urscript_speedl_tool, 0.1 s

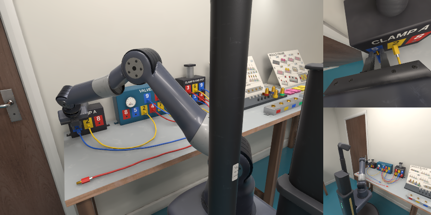R -425 334 781, -29 78 56, 89 0 46, 17. Base. Camera 398, -2 33 94, 100 7 0

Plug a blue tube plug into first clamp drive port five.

speedl(in_tool([0.000, 0.000, 0.000, 0.00, 0.00, 0.00]), a=5)
rq_move(191)
set_base([0.000, 0.000, 0.00])
